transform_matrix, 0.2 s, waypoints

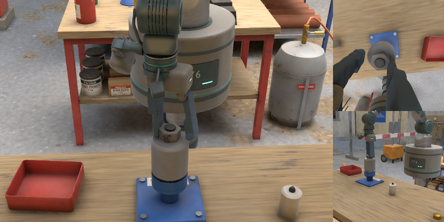R 562 -225 197, 0 0 -100, -60 -80 0, 57. Camera 1311 -431 721, -82 24 -53, 28 96 0
matrix: 0.801 -0.599 -0.002 0.562 -0.599 -0.800 0.005 -0.225 -0.004 -0.003 -1.000 0.197; gripper: 0.057

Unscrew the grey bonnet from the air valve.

matrix: 0.785 -0.620 -0.002 0.562 -0.620 -0.785 0.006 -0.223 -0.005 -0.003 -1.000 0.196; gripper: 0.058
